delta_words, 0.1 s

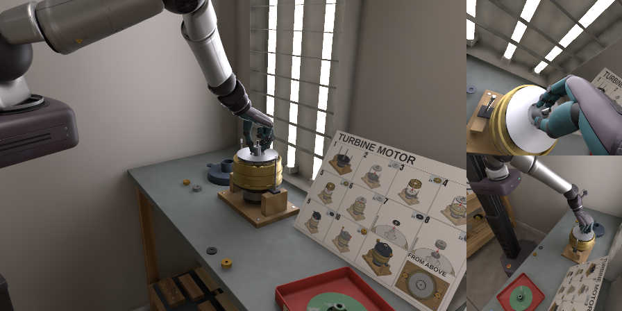R 70 374 1022, 0 100 1, 95 0 31, 14, tips 14 30 124, 23 59 125, 6 60 125, -10 43 56, -22 42 51. Base. Camera 572, 0 37 93, 100 1 0

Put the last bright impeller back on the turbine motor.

R down 1 tipaway 0 close 14t501510497i500496499m500495498r500499500l500500500 B500500500
